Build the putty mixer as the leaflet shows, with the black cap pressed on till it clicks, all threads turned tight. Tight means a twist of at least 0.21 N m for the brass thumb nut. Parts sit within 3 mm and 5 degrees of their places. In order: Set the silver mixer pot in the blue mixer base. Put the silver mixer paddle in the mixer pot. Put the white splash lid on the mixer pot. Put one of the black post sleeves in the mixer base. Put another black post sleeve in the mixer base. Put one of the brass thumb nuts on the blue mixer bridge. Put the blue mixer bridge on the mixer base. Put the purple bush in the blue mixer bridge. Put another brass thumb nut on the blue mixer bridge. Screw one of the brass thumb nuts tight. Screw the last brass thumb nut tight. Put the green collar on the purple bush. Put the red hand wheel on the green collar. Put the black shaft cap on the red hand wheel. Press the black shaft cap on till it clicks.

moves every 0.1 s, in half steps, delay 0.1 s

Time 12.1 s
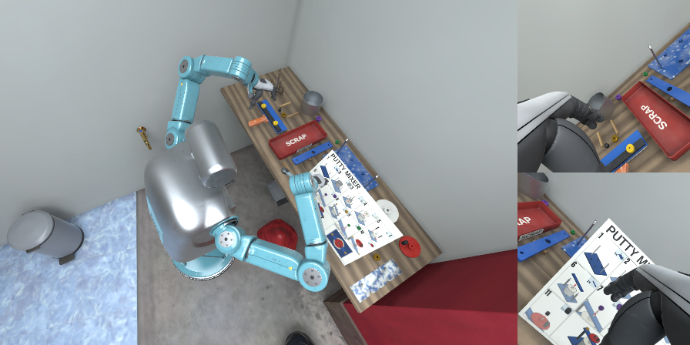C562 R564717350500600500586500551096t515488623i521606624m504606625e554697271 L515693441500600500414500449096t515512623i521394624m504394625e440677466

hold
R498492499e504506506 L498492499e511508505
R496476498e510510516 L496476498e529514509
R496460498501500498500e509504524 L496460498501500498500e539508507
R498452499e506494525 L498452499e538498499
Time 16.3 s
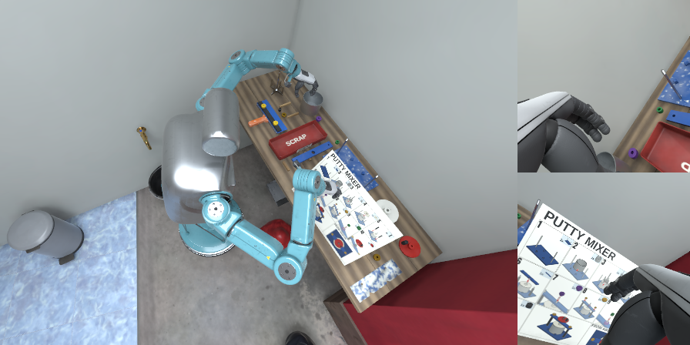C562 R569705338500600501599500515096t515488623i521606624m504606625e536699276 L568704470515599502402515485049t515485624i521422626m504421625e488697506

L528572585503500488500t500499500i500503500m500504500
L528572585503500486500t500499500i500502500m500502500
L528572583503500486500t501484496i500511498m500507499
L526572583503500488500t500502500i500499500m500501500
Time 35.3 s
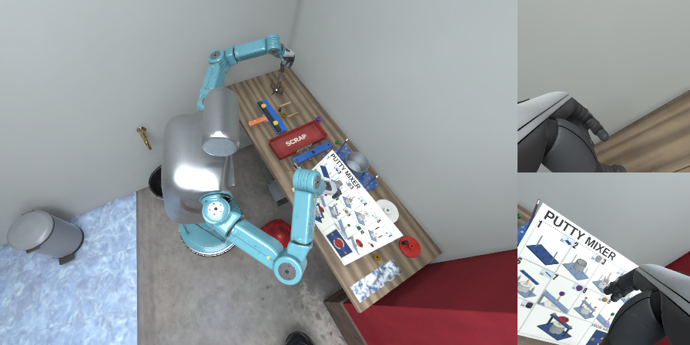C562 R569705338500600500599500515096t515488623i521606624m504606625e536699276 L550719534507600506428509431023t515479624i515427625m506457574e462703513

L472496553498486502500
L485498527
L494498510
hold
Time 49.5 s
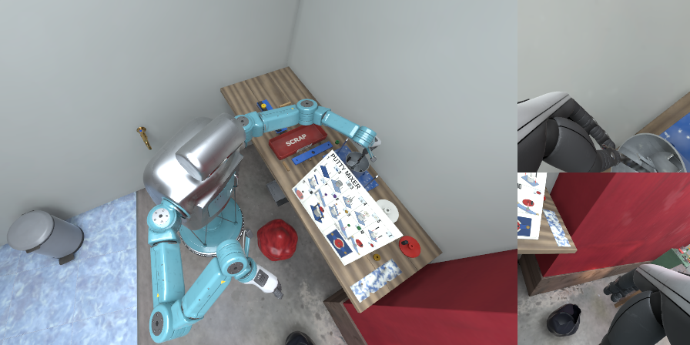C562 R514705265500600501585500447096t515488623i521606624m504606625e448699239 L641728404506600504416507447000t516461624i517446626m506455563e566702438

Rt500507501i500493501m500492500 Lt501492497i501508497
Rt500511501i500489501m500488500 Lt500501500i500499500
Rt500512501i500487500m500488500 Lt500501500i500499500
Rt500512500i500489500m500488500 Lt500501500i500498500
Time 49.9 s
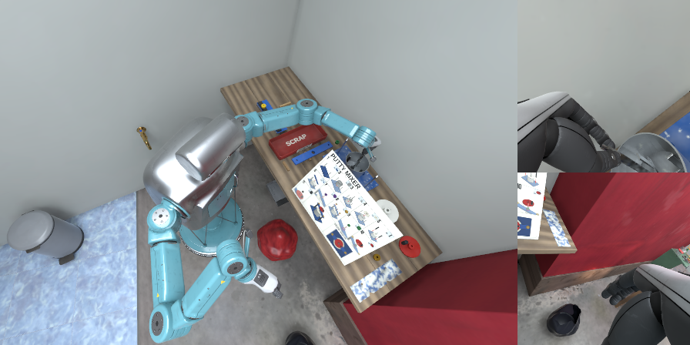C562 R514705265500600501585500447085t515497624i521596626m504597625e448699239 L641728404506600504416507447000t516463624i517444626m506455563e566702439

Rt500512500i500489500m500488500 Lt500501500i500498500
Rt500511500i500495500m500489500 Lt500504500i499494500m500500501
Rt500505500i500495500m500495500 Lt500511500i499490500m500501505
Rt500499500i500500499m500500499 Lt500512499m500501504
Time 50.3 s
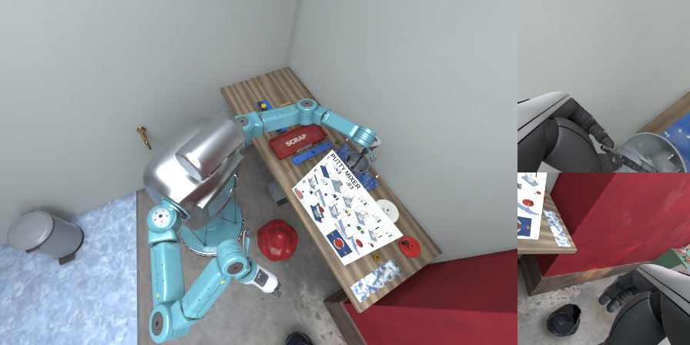C562 R514705265500600501585500447059t515510625i521585625m504583625e448699239 L641728404506600504416507447004t516467624i517441626m506455563e566702439

Rt500509499i500492499m500497499 Lt499509500m500501507
Rt500501500i500498500m500498500 Lt499501500i499498499m500500504
Rt500508499i500494500m500497500 Lm500499504
Rt500498500i500501501m500500501 Lt500497500m500500502
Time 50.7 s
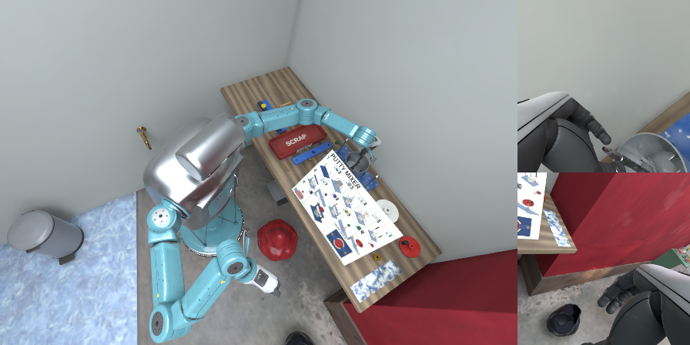C562 R514705265500600501585500447051t515514624i521580625m504581625e448699239 L641728404506600504416507447016t515476624i516434625m506456570e566702439

Rt500498500 Lm500500502
Lm500500502
Ri500501500 Lm500500502
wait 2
R501498502 L500498500m500500501
R516492508500494500500e508486504 L500478500
R535484516500488500500e519474508 L499452498
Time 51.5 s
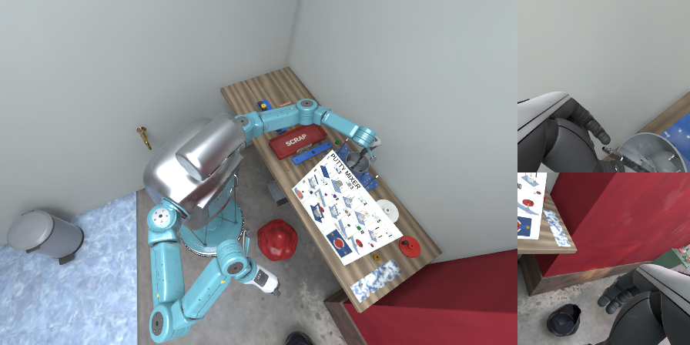C562 R514705265500600501585500447053t515513624i521581626m504581626e449699239 L641728404506600504416507447014t515474624i515433625m507457574e566702439

R558474525499480498500e526456513 L489428493500504500500
R572468533499476498500e533446520 L474414487500508500500
R583462537498472497500e547450527 L449420474500516500500
R584458538499472496500 L426436461500526500500
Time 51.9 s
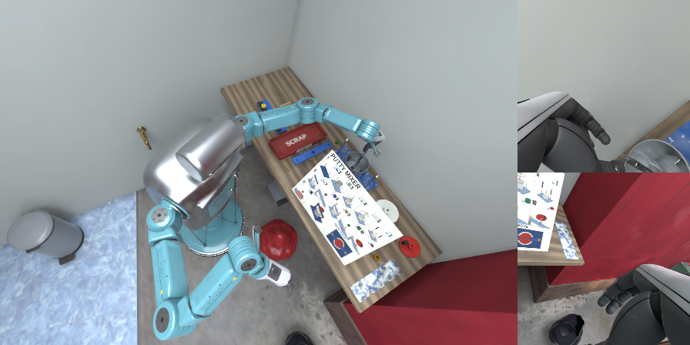C562 R525700269500600500591500458053t515513624i521581626m504581626e454691242 L638715403506600503414507449014t515474624i515433625m507457574e566696437

R583462537499472496500 L413452454500530503500
R579464535499474496500 L409454452500532503500e491480517
R564472529500478497500e534490524 L406456452500532503500e486466518
R546478520499484498500e534486527 L405458450500532503500e482454516
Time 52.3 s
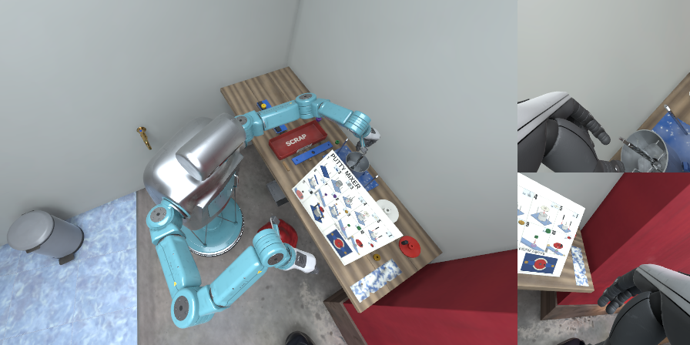C562 R542692277502600500597498477053t515513624i521581626m504581626e467685249 L622703394506600502406507467014t515474624i515433625m507457574e564693440

R526488510499492498500 L402468447500532503500e483456514
L402480447500534503500e482456512
L399496447499534506500e478456515
L399506447499534506500e482464512
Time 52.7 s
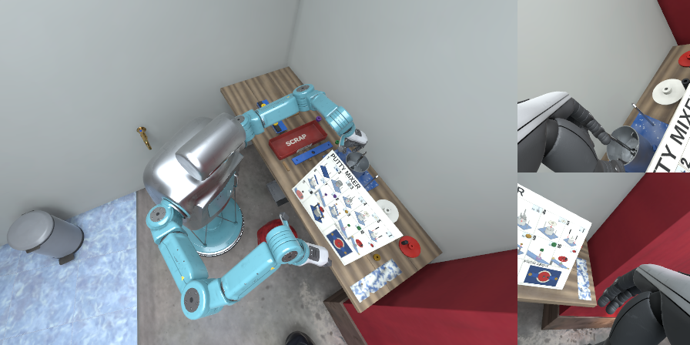C562 R548689280503600499599497484053t515513624i521581626m504581626e472683253 L602696384506600501401506489014t515474624i515433625m507457574e560684444

L403518449498532504500e491482505
L412526453500530503500
L428526460500524503500
L446520471500518503500
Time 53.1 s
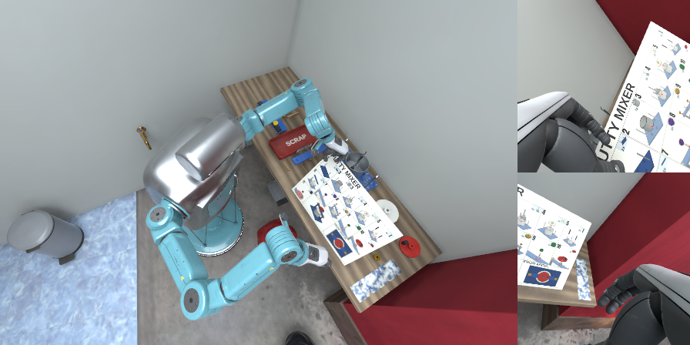C562 R548689280503600500599497484053t515513624i521581626m504581626e471683253 L582699374505600500401505512014t515474624i515433625m507457574e558679445

L469512484500510503500
hold
L499502498
hold
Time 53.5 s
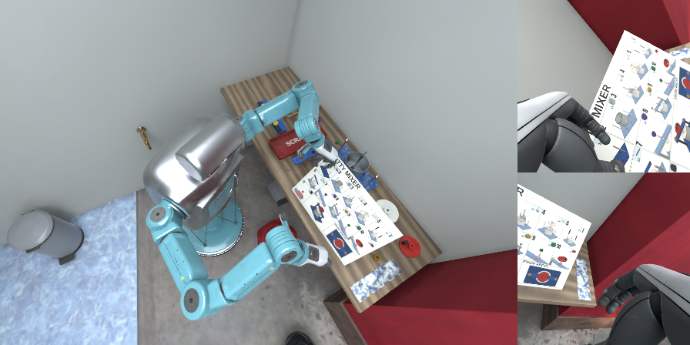C562 R548689280503600499599497484053t515513624i521581626m504581626e471683253 L575702370504600500402504520014t515474624i515433625m507457574e559679443

hold
hold
hold
L502500499
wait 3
B500499502
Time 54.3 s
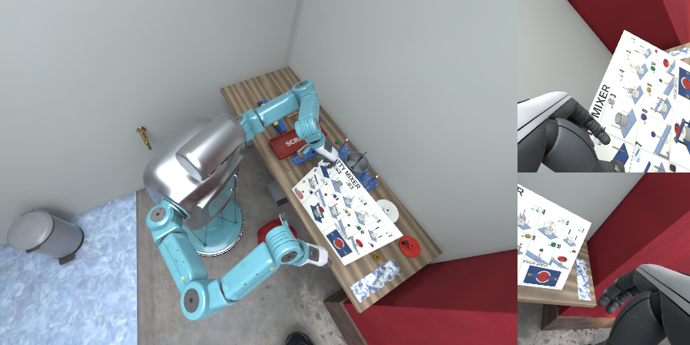C562 R548689280503600499599497484053t515513624i521581626m504581626e471683253 L575702369503600500402503520014t515474624i515433625m507457574e559679443

B500495508
B499488518
B499481528
L499498498500502500500 B499475538
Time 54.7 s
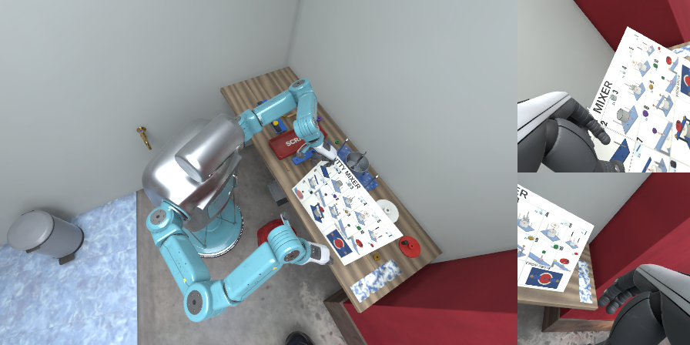C562 R550689281503600500599497487053t515513624i521581626m504581626e473683252 L573702372503600500401503517014t515474624i515433625m507457574e556679444

L500500500 B499469547
B500464555
B500459562
B500455568
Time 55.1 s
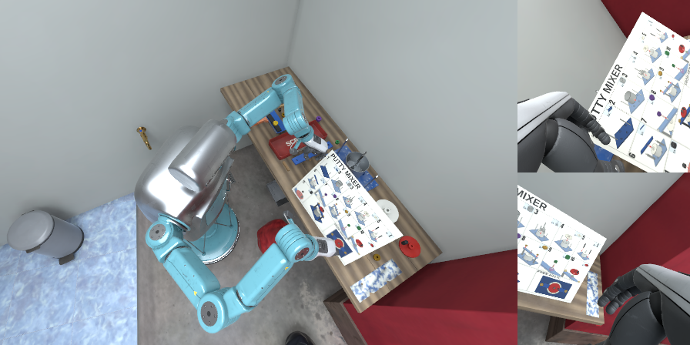C562 R555689286503600500600497502053t515513624i521581626m504581626e483683246 L565702379503600500400503503014t515474624i515433625m507457574e538679448

B500452572
B500450576
B500449579
B501448580
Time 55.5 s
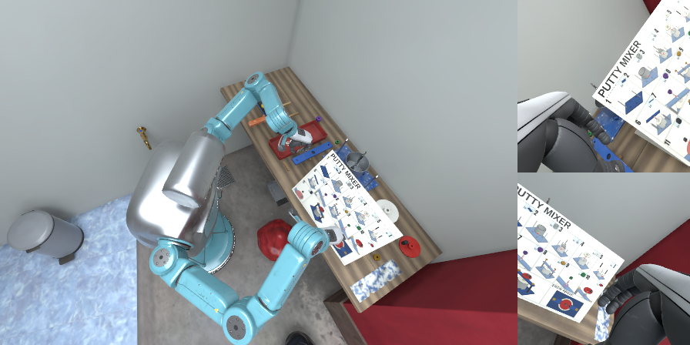C562 R561689295503600501597497524053t515513624i521581626m504581626e500683240 L550702388503600501402503480014t515474624i515433625m507457574e510679449

B501448580
B500449579
B500450576
B500453572
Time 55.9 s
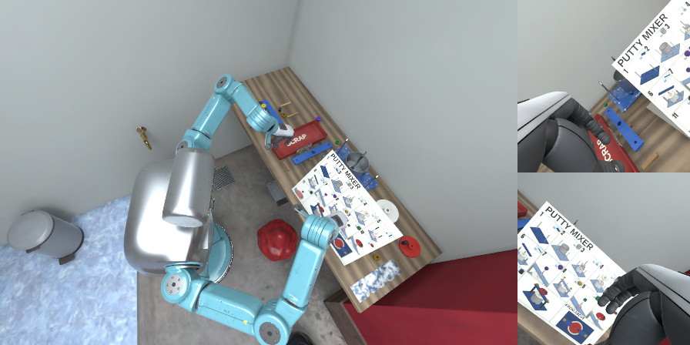C562 R566689306503600501588497547053t515513624i521581626m504581626e520683238 L533702393503600502410503457014t515474624i515433625m507457574e479679444

B500457566
B500461560
B500465553
L500500500 B499471545
